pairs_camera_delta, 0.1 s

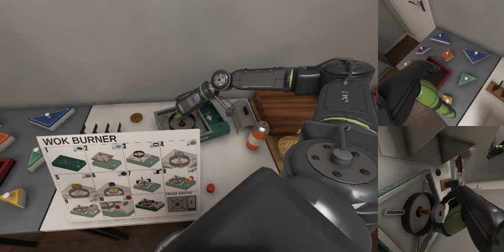R -28 -49 686, -32 19 93, -81 46 -37, 29, tips 15 16 124, 15 76 125, 6 45 62, -10 42 56, -22 42 51. L -615 22 358, 35 41 84, 88 15 -44, 96, tips 15 12 123, 21 -106 124, 4 -106 125, -13 -107 122, -28 -104 102. Base. Head -36 51. Camera 614, 0 -63 -78

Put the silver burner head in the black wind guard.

R: position x=-1 y=+11 z=+13 rotation rx=+0.4 ry=-0.3 rz=-0.4 grip=-15 thumb thumb_x=+2 thumb_y=+30 thumb_z=-7 index index_x=+4 index_y=-28 index_z=-8 middle middle_x=+0 middle_y=+0 middle_z=+0 ring ring_x=+0 ring_y=+0 ring_z=+0 little little_x=+1 little_y=-1 little_z=+1 | L: position x=+0 y=+0 z=+0 thumb thumb_x=+0 thumb_y=+0 thumb_z=+0 | base forward=+0 left=+0 turn_left=+0.0
